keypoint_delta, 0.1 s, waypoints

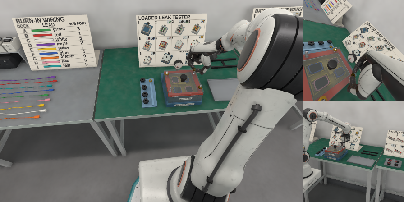R 237 560 617, -1 100 0, -58 -1 81, 4, tips 25 48 155, 25 83 157, 9 64 89, -14 60 80, -31 59 72. Base. Head -6 54. Camera 673, 0 81 59, 100 0 0

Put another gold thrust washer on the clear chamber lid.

R500502500497499503503500496t501507497i501492496m500499500r500500500l501499501 B500500500 E500500
